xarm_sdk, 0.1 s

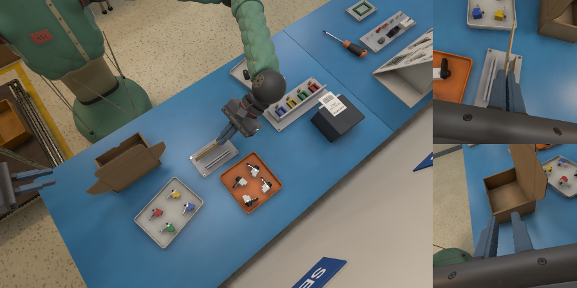R 727 -215 1053, 15 85 -50, 99 -17 0, 20. L 904 225 1009, 0 -71 -71, -100 0 0, 1. Base. Camera 1102 27 1692, -27 24 -93, 61 79 3
right.set_servo_cartesian([726.9, -215.0, 1052.9, 179.5, -60.1, 80.7])
right.set_gripper_position(157)
left.set_servo_cartesian([904.0, 225.0, 1009.3, 180.0, -45.0, -90.0])
left.set_gripper_position(10)
base.move(0.0, 0.0, 0.0)

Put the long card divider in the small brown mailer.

right.set_servo_cartesian([726.5, -214.5, 1053.2, 179.5, -60.0, 80.7])
left.set_servo_cartesian([856.8, 214.2, 1017.9, 179.8, -45.0, -90.0])
left.set_gripper_position(1)
base.move(0.1, -0.2, 0.0)
